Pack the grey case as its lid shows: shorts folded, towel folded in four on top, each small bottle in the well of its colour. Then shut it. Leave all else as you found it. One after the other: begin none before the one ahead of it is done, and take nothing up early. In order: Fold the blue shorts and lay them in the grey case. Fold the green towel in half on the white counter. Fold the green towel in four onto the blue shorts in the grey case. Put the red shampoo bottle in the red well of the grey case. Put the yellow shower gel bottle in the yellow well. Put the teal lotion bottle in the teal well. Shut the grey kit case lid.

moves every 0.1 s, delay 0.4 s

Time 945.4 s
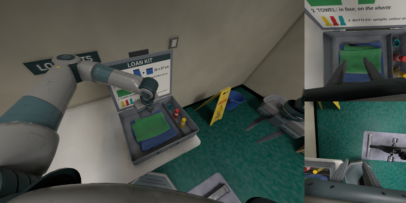C549 R617617298500600500533500406050e666553228 L484636340490598517585499553060e408558344 E507549

Re500500502 L436499497500490501500
L436499497500490500500
L436499497500490500500
L436500497500491500500
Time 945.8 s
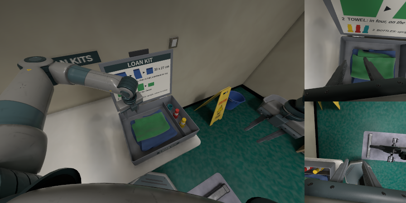C549 R617616298500600500533500406050e666552228 L462635340488598516578499562060e386556335 E507549

L436500497500491501500
L436499498500491501500
L436499498500490501500
L436499496500490500500
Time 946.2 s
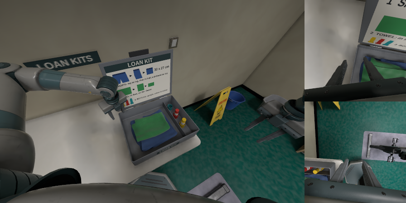C549 R618617298500600500533500406050e666552229 L441635340487598514571499571060e366555320 E507549

L437500488500489500500
L438501480500489501500
L439502474500488501500
L440501471500488501500
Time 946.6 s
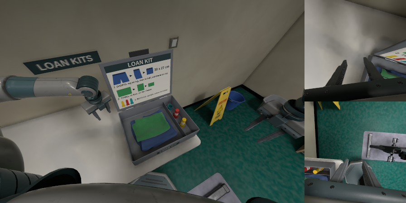C549 R618617298500600500533500406050e667552229 L419635339485598512562500578060e351555301 E507549

L440501471500488500500
L440501471500488500500
L439502471500488500500
L439502471500488501500e491498435
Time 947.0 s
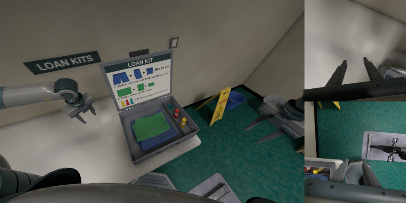C549 R618617298500600500533500406050e667553229 L398636332483598510551500586060e340555279 E507549

L439501471500488501500e495500437
L440501471500488501500e498501441
L440501472500488500500e500500443
L440502471500488500500e503501448
